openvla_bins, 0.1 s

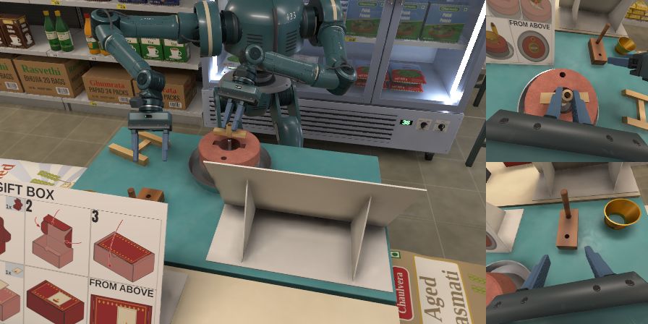R -252 -14 1011, 1 100 -7, -100 1 -3, 67. L -37 -103 1051, -29 96 -6, -91 -26 32, 18. Base. Camera 722, 0 -79 -62

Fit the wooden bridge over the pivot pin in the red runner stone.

128 128 128 128 128 128 154 127 130 129 129 128 128 0 128 128 128
